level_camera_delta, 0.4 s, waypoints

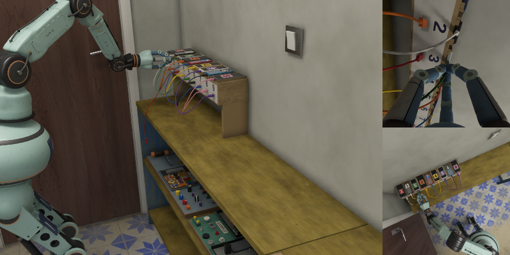R -129 458 2016, 90 10 42, 20 -96 -20, 0, tips 0 -7 148, 6 3 147, -8 5 149. Base. Camera 1460, -2 37 93, 100 5 0

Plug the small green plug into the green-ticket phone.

R504500501500500500501t500509496i492495495m511493494 B500500500
